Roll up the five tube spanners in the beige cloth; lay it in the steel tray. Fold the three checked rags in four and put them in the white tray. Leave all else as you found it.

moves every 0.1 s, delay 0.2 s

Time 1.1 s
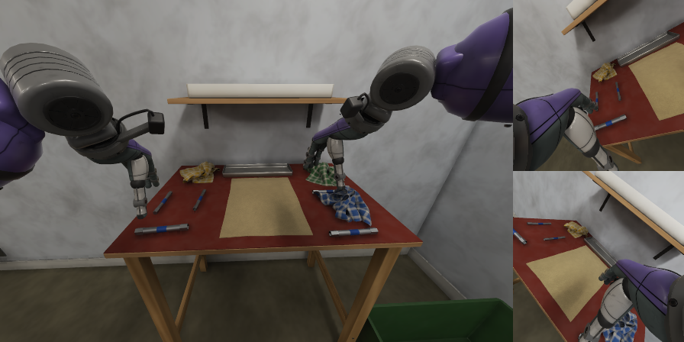C525 R539543342500600500466500594096t515488623i521606624m504606625r487607622e603493268 L442548324500600500534500406096t515512623i521394624m504394625r487393622e398525253 E480525

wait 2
R500501500 L500501500
Re500497501 Le500498499
Re500494501 Le499496498
Re500492501 Le499495498
Re500492502 Le499495498
R500501500e500490502 Le499494498
Re500488502 L500501500e499493497
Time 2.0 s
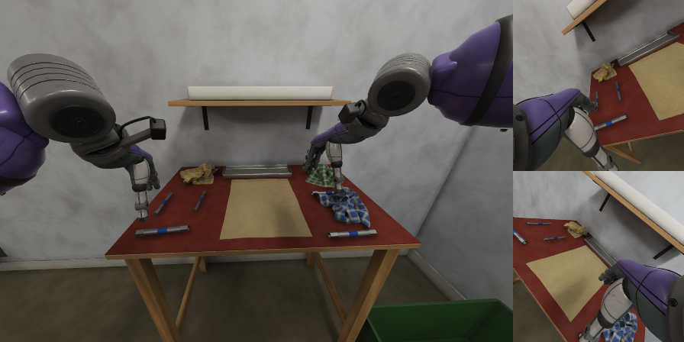C525 R539546342500600500466500594096t515488623i521606624m504606625r487607622e603493269 L442550325500600500534500406096t515512623i521394624m504394625r487393622e397526253 E480525

Re500487502 Le499492497
R500501500e500486503 Le499491496
Re499484504 L500502500e499490496
Re499483504 Le500489496
R500501500e498482504 Le500488496
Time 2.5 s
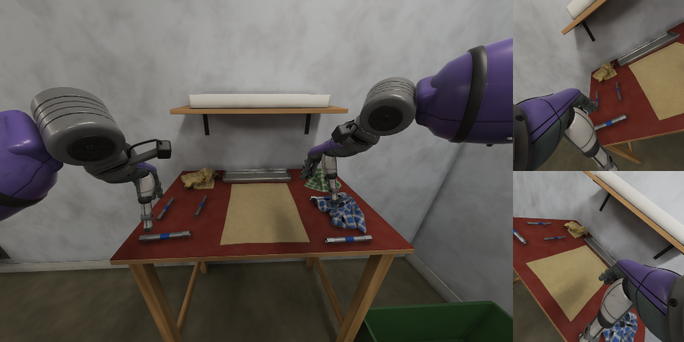C525 R538553343500600500466500594096t515488623i521606624m504606625r487607622e603494271 L442557326500600500534500406096t515512623i521394624m504394625r487393622e396529253 E480525

Re498482504 Le500488496
Re497482505 Le501488496
R500501500e497482505 L500501500e501488496
Re497482505 Le502488495
Re496482506 Le502488495
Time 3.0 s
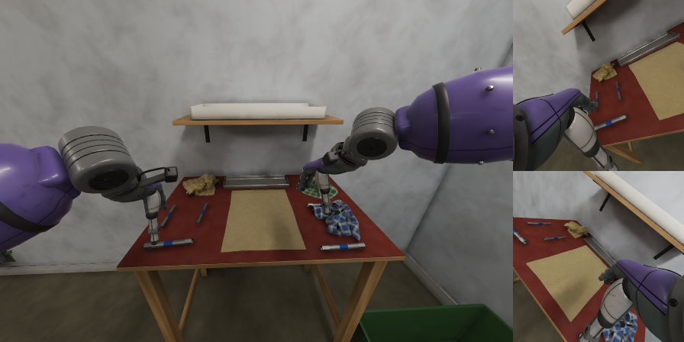C525 R537565346500600500466500594096t515488623i521606624m504606625r487607622e601497276 L441570329500600500534500406096t515512623i521394624m504394625r487393622e395535254 E480525

Re496481506 Le503486495
Re495481507 Le504485494
Re494481507 Le504484494
Re494482506 Le505484494
Re494484506 Le506485494
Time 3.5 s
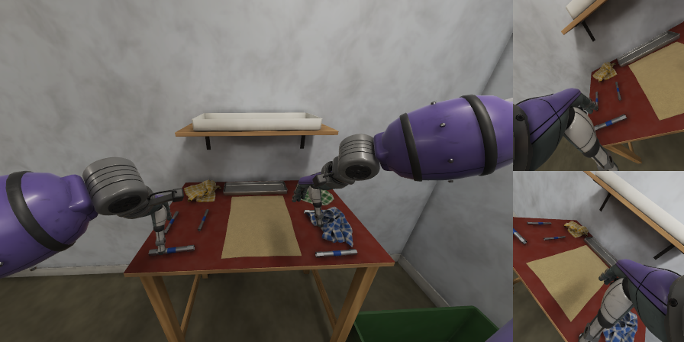C525 R536578350500600500466500594096t515488623i521606624m504606625r487607622e597500283 L439582333500600500534500406096t515512623i521394624m504394625r487393622e395541255 E480525

Re494484505 Le507484493
R500499500e493485505 L500500500e508483493
Re494488503 Le508484494
Re495491502 L500500500e507488495
R501500500e496494501 L500500499e506492495
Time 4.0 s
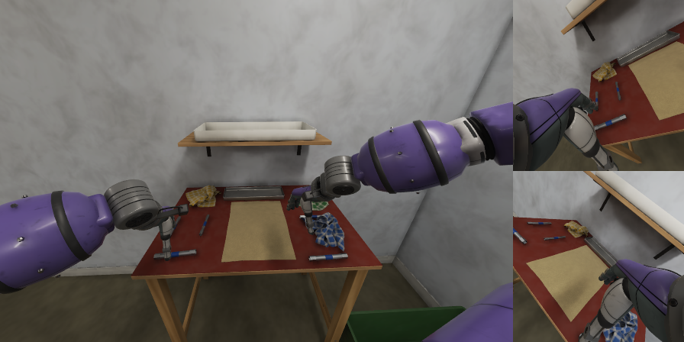C525 R533591357500600500466500594096t515488623i521606624m504606625r487607622e591504293 L437595340500600500534500406096t515512623i521394624m504394625r487393622e396545258 E480525

R500498500e497495500 L500497500e505493496
R500498500e498496500 Le503495498
R500498500
hold
hold
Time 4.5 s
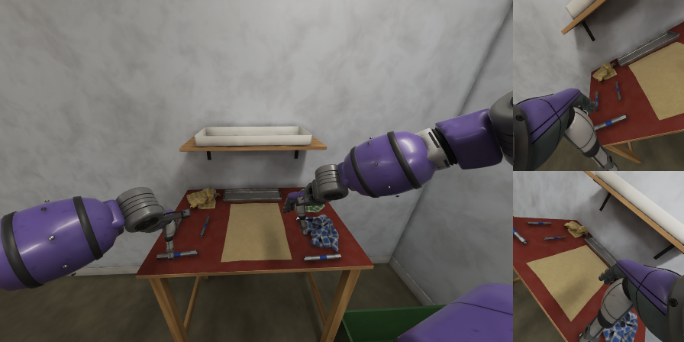C525 R531597362500600500466500594096t515488623i521606624m504606625r487607622e587507299 L435602345500600500534500406096t515512623i521394624m504394625r487393622e397547261 E480525

R500498500
hold
hold
hold
R504499500
R511499500501502499500
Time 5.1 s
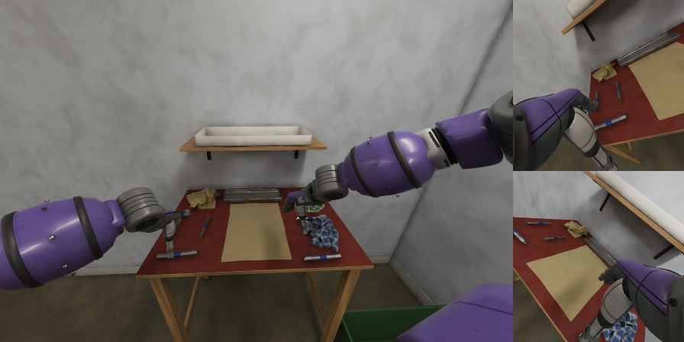C525 R532597362500600500466500594096t515488623i521606624m504606625r487607622e587506299 L435601345500600500534500406096t515512623i521394624m504394625r487393622e397547261 E480525

R519499500501503497500e507497493
R526499499501504496500e507495491
R533498498502505496500e512493486
R539502495502506495500e517498484
R544501493502507495500e518499482
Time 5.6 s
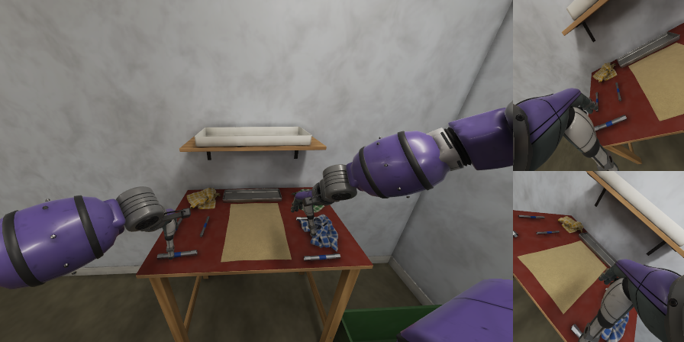C525 R540597362504600501471500596096t515488623i521606624m504606625r487607622e590506297 L435602346500600500534500406096t515512623i521394624m504394625r487393622e397547262 E480525

R548504489501508495500e520499479
R547506486500508495500e521502478
R546509482500508495500e522506477
R543514477499508496500
R536518474499508497500
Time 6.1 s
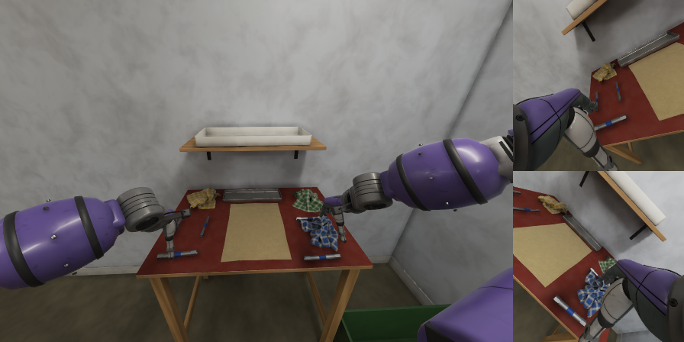C525 R564599357513599502484500599096t515488623i521606624m504606625r487607622e600506287 L435602346500600500534500406096t515512623i521394624m504394625r487393622e397547262 E480525

R530522471498507498500e522518477
R520525469498506500500e520523479
R511528468497504501500e517525482
R501530469497502502500e514527485
R491530470497500502500e512530488
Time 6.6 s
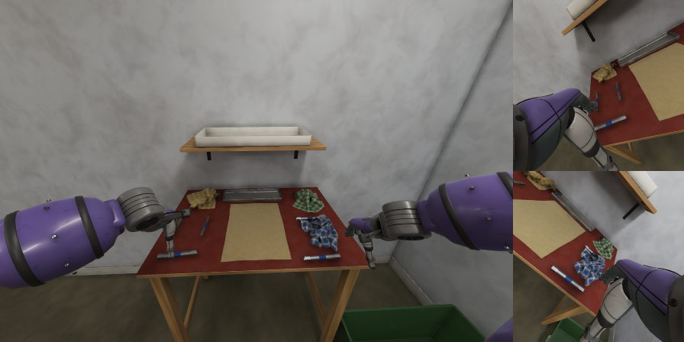C525 R580610342515599498496502600096t515488623i521606624m504606625r487607622e612514274 L435602346500600500534500406096t515512623i521394624m504394625r487393622e397547262 E480525

R481529471498499503500e510531491
R474526474498497504500e506530496
R468524476498495504500e503529500
R464520478499494504500e501527504
R463515480500493504500e499526506
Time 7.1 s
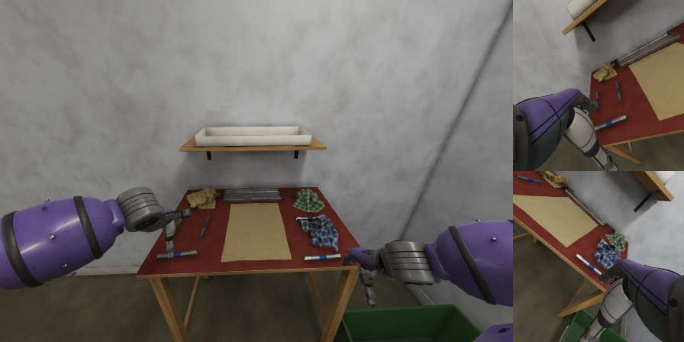C525 R571625327509599495493506600096t515488623i521606624m504606625r487607622e617529268 L435601345500600500534500406096t515512623i521394624m504394625r487393622e397547262 E480525

R462512482500492504500
R463509485501492504500
R466505486501492503500
R470503487501492502500e494513511
R473501489501493502500e494509512
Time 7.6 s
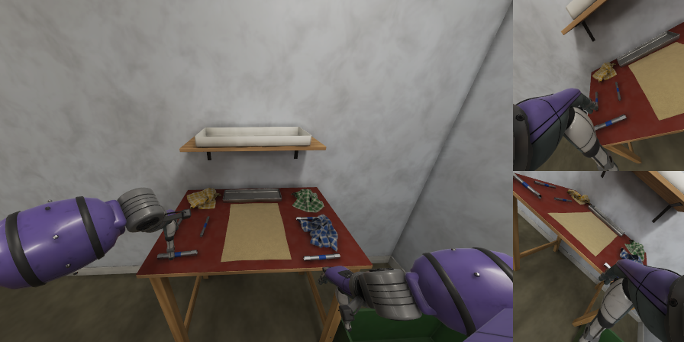C525 R552632318503600496480504598096t515488623i521606624m504606625r487607622e616543272 L435602346500600500534500406096t515512623i521394624m504394625r487393622e398547262 E480525

R475499491502493502500e494507512
R481499492502494502500e495505508
R487500494501496501500e496504506
R491499496501497501500e496502505
R494500497
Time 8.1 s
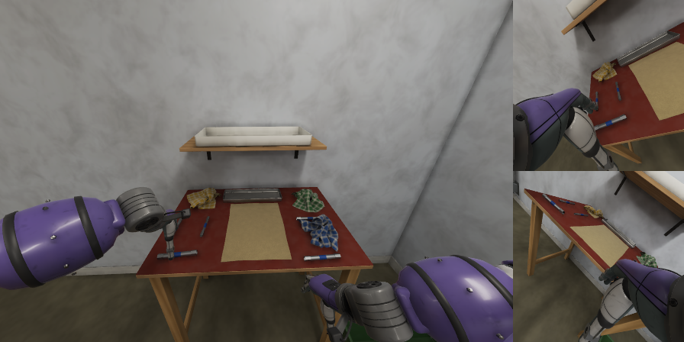C525 R539632313500600499468501595096t515488623i521606624m504606625r487607622e613547277 L435602345500600500534500406096t515512623i521394624m504394625r487393622e397547262 E480525

hold
hold
hold
hold
L491507481
L483513463
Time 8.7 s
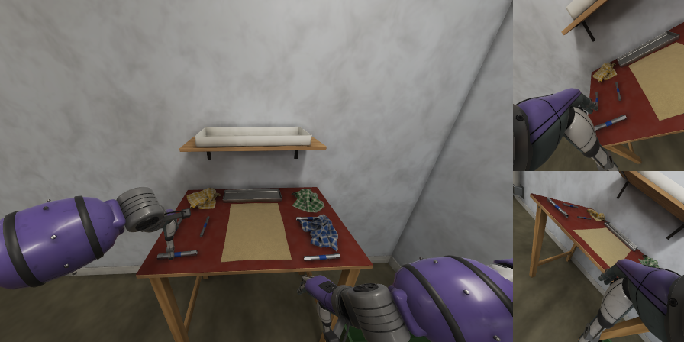C525 R537632312500600500466500594096t515488623i521606624m504606625r487607622e612548279 L435602345500600500534500406096t515512623i521394624m504394625r487393622e397547262 E480525

L477517452
L478515454
L479517454
L479517454e480501457
L478517453e482499455
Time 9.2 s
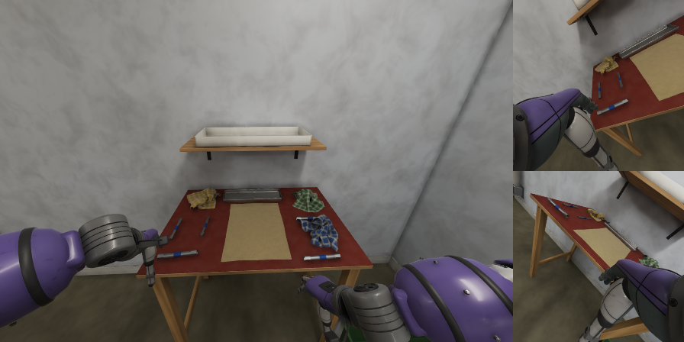C525 R537632312500600500466500594096t515488623i521606624m504606625r487607622e612548279 L427608329500600500534500406096t515512623i521394624m504394625r487393622e387549247 E480525

L479516454e485499454
L479517454e488499452
L479516454e491497451
L478516454
R500500500 L479517455
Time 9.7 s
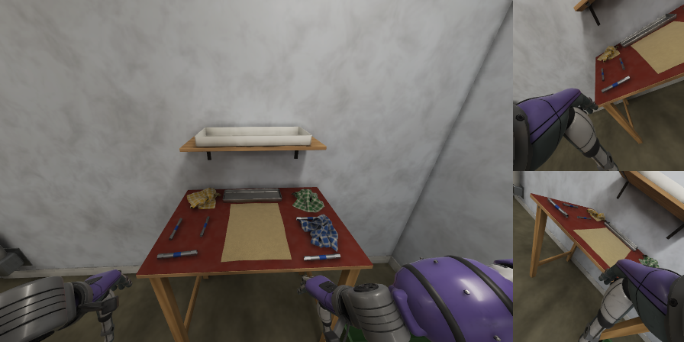C525 R537632312500600500466500594096t515488623i521606624m504606625r487607622e612548279 L416616304500600500534500406096t515512623i521394624m504394625r487393622e378550223 E480525

L479516455
L479516455
L478517453
L480516457
L487510472
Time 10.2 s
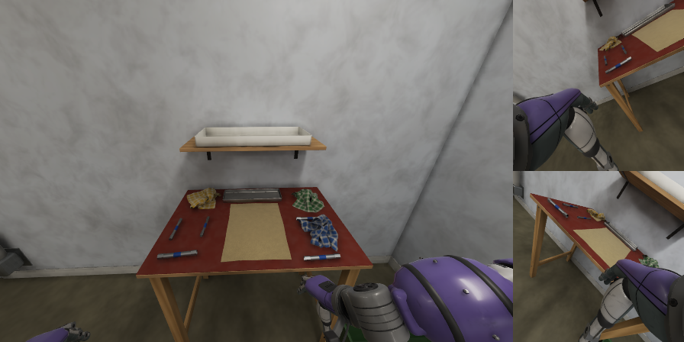C525 R537632313500600500466500594096t515488623i521606624m504606625r487607622e612548279 L404625280500600500534500406096t515512623i521394624m504394625r487393622e377546197 E480525

L495504490
hold
L500500501
hold
B506499496
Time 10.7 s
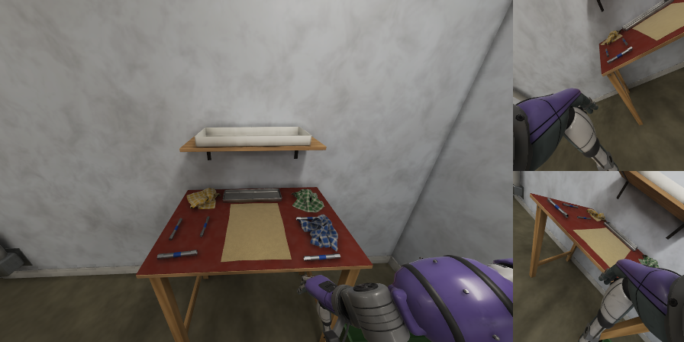C525 R537632313500600500466500594096t515488623i521606624m504606625r487607622e612548279 L399629269500600500534500406096t515512623i521394624m504394625r487393622e379542187 E480525

B517496489
B530493481
B541491474
B550489468
B558486462
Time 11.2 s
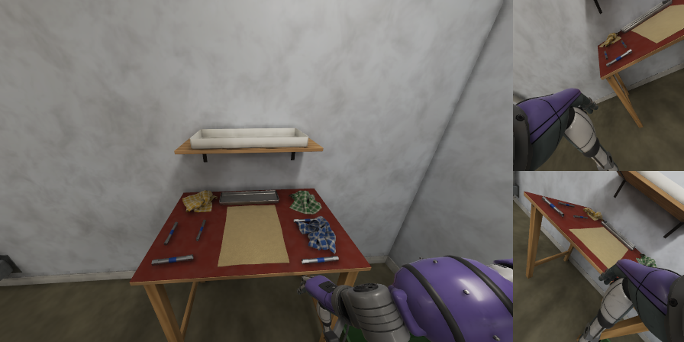C525 R537632313500600500466499594096t515488623i521606624m504606625r487607622e612548280 L399629269500600500534500406096t515512623i521394624m504394625r487393622e379542188 E480525

B562485460
B565484458
B564484458
B562484459
B558486462
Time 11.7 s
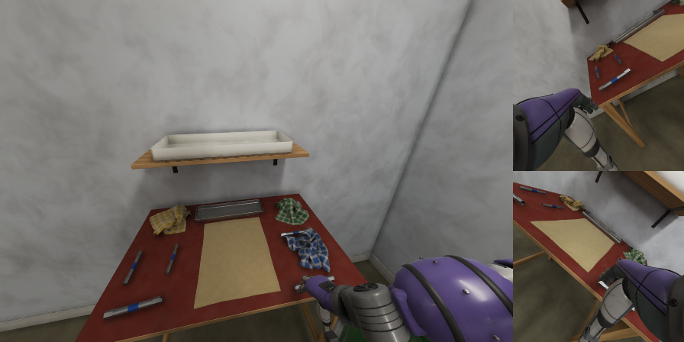C525 R537632313500600500466500594096t515488623i521606624m504606625r487607622e612548279 L399629269500600500534500406096t515512623i521394624m504394625r487393622e379542187 E480525

B550488467
B541490473
B530493480
B518496488
hold
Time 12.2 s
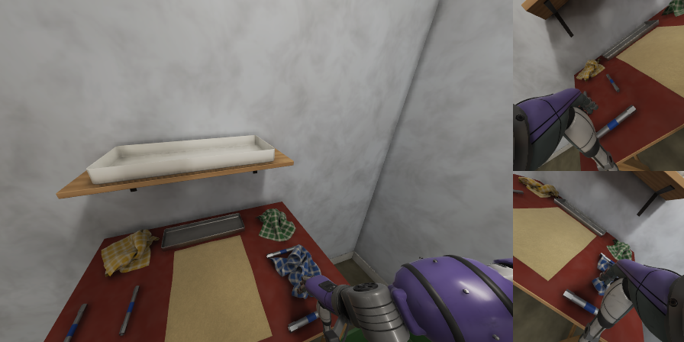C525 R537632312500600500466500594096t515488623i521606624m504606625r487607622e613548278 L399629268500600499534499406096t515512623i521394624m504394625r487393622e379542186 E480525

hold
hold
hold
hold
hold
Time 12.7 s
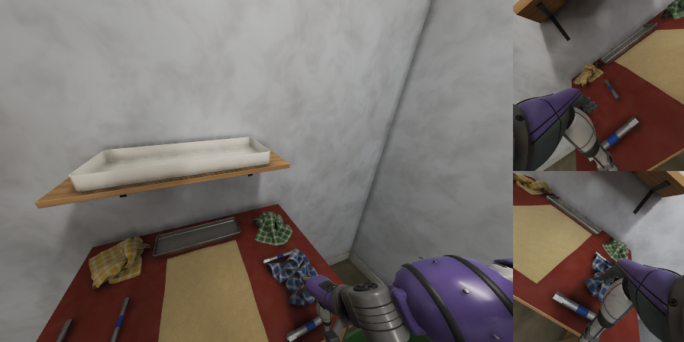C525 R537632313500600500466500594096t515488623i521606624m504606625r487607622e612548280 L399629269500600500534500406096t515512623i521394624m504394625r487393622e379542187 E480525

hold
hold
E503504
E516524
E537555
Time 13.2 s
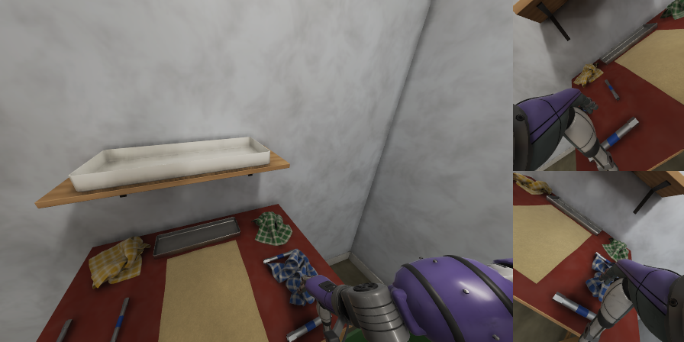C525 R537632313500600500466500594096t515488623i521606624m504606625r487607622e612548279 L399629269500600500534500406096t515512623i521394624m504394625r487393622e379542187 E480525

E558586
E568601
E564594
E544565
hold
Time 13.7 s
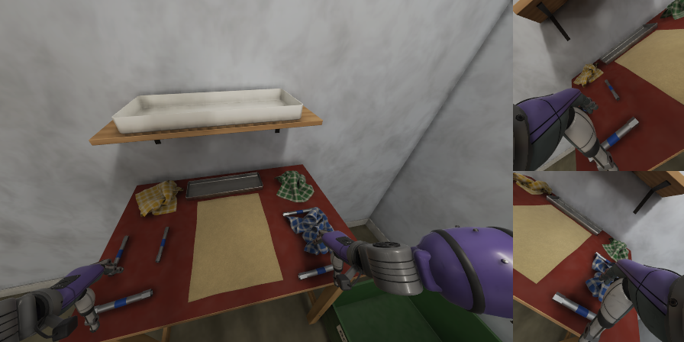C538 R550626307500600500481500598096t515488623i521606624m504606625r487607622e619543263 L407624285500600500519500402096t515512623i521394624m504394625r487393622e374537208 E489538

hold
hold
hold
hold
hold
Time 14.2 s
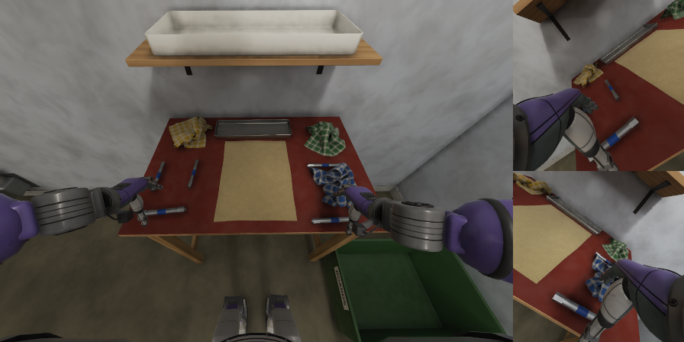C554 R565621300500600500500500600096t515488623i521606624m504606625r487607622e624537243 L420618306500600500500500400096t515512623i521394624m504394625r487393622e373531236 E500554

R500501500t500501501i500499501m500498500r500498500 L500501500t500499500i500501500m500502500r500502500
R500502500t500507501i500493501m500493500r500493500 L500503500t500493501i500507501m500507500r500507500
R500503500t500511501i500488501m500488500r500488500 L500505501500499500500t500489501i500512501m500512500r500512500
R499504499500499500500t500514501i500486501m500488500r500488500 L501506501500498500500t500485501i500514501m500512500r500512500
R499505499t500513500i500488500m500488500r500488500 L501506501t500487500i500512500m500512500r500512500
R500505500t500512500i500489500m500488500r500488500 L500506501500499500500t500488500i500511500m500512500r500512500
R500505500500499500500t500513500i500489500m500488500r500488500 L500506501500499500500t500487500i500511500m500512500r500512500
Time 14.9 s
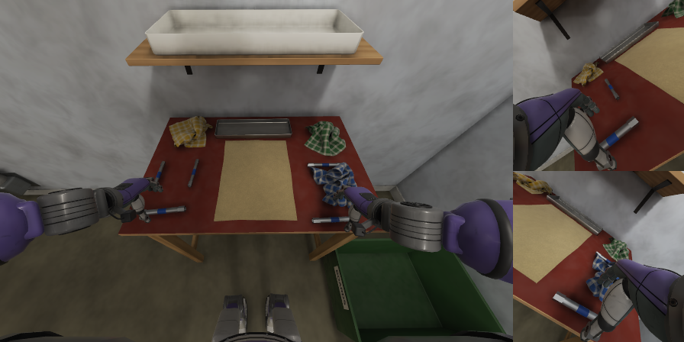C554 R565621300500600500500500600085t515496624i521596625m504597625r488597622e623537243 L420619306500600500501500400085t515504624i521404625m504403625r488402622e373532237 E500554

R500505500t500506500i500490500m500488500r500488500 L500506501500498500500t500493500i500511500m500512500r500512500
R500505499t500505500i500495500m500495500r500495500 L501506501t500496500i500505500m500505500r500505500
R499504499t500503500i500496500m500495500r500496500 L501506501500499500500t500497500i500504500m500505500r500504500
R499504500500499500500t500503500m500498500 L501506501500498500500m500502500
R499505500t500499500i500499500m500499500 L500506501i500503500m500501500
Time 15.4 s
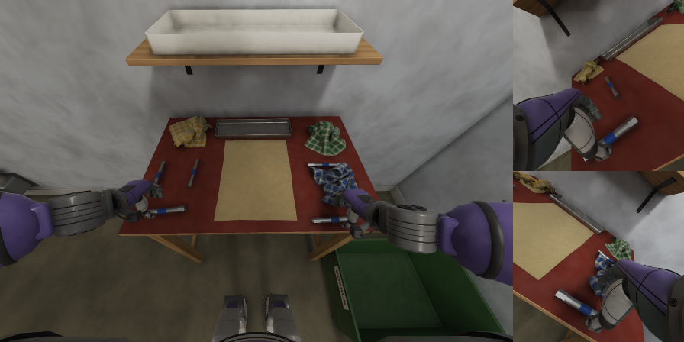C554 R564624300500600500499500600050t515513624i521578626m504579625r488578622e623538244 L420622307500600500503500400049t515486624i521422626m504422625r488421622e373533240 E500554

R500505500500499500500t500509499i500494499m500497499 L500507501500499500500t501486498i500509499m500505499
R500505499t500502500i500500499m500499500 L500507501500499500500t500497500i500501500m500501500
R500504499t500506500i500497500m500498500 L501506501500498500500t500501500i500498500
R499505500500499500500t500498500i500503500m500501500 L501506501t499506501
R499505500t500498500m500501500 L500506501500499500500i500497500m500499500
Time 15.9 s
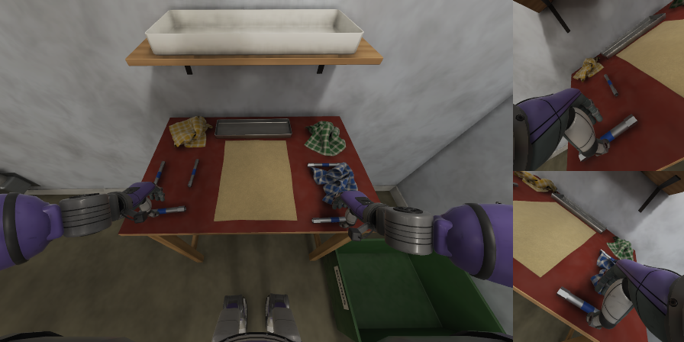C554 R564627299500600500497500600040t515520624i521573625m504575625r488577622e623540245 L420626307500600500506500400034t516477624i521429625m504426625r488423622e374535242 E500554

R500504500i500502500 L500506501500499500500m500499500
R500503500 L500505501500499500500
R500503500 L501503501500499500500
R499502500500499500500
L500500500
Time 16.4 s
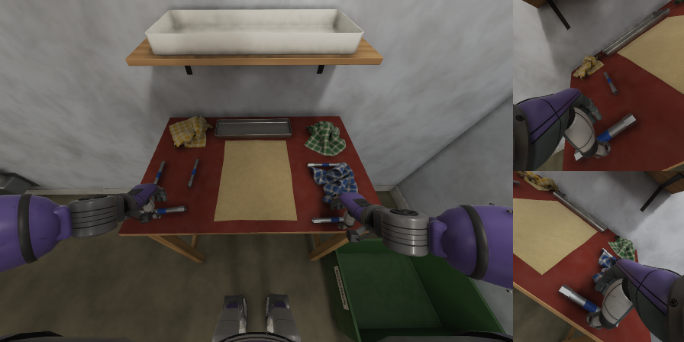C554 R564629299500600500497500600044t515518624i521576625m504576625r488577622e622541245 L421629308500600500508500400044t515483625i521424625m504424625r488423622e374537244 E500554

hold
hold
R500502500 L500503500
R500504500 L500505500
R500507499 L500508500
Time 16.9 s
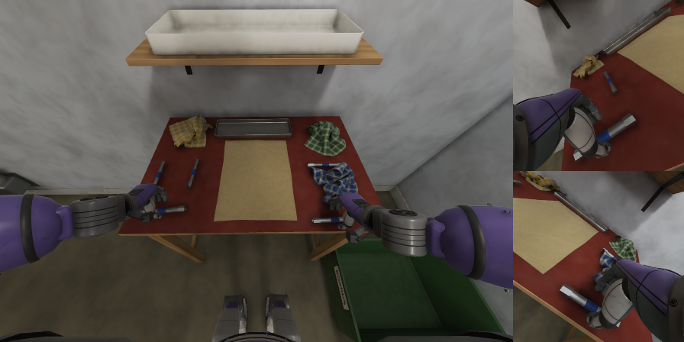C554 R564629299500600500496500600044t515518624i521576625m504576625r488577622e622541246 L421629308500600500509500400044t515483625i521424625m504424625r488423622e374537244 E500554

R500510499 L500509500
R501511500 L500510500
R501510500 L500510500
R500509500 L500509500
R500506500 L500506500
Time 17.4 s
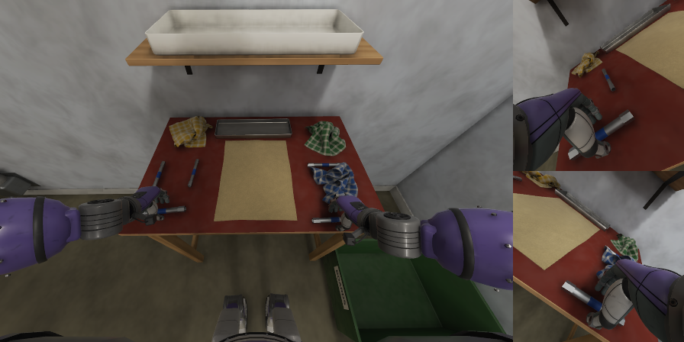C554 R564634299500600500496500600044t515518624i521576625m504576625r488577622e622543247 L421634308500600500509500400044t515483625i521424625m504424625r488423622e375539246 E500554

L500503500
R500501500
hold
hold
Rt500503500i500498500m500498500r500497500 Lt500496500i500503500m500503500r500503500
R500501500t500505500i500495500m500495500r500495500 Lt500494500i500505500m500505500r500505500
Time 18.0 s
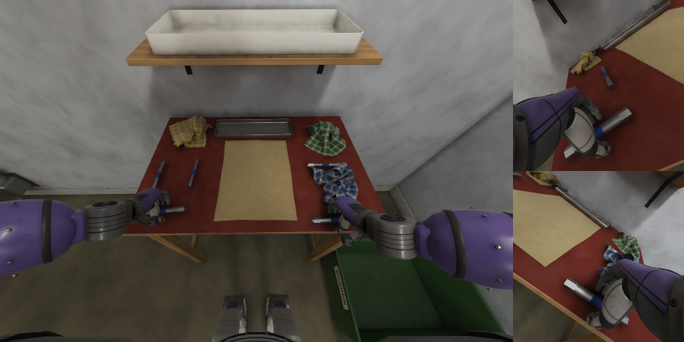C554 R564636299500600500496500600044t515518624i521576625m504576625r488577622e621544248 L421636308500600500509500400044t515483625i521424625m504424625r488423622e376541247 E500554

Rr500495500 Li500505500m500505500r500505500
Rt500504500i500496500m500495500r500495500 Lt500495500i500505500m500505500r500505500
Rt500504500i500496500m500495500r500495500 Lt500495500i500505500m500505500r500505500
Ri500496500m500495500r500495500 Lt500495500i500505500m500505500r500505500
Rt500504500i500496500m500495500r500495500 Lt500495500i500505500m500505500r500505500
Rt500504500i500496500m500495500r500495500 Lt500495500i500505500m500505500r500505500
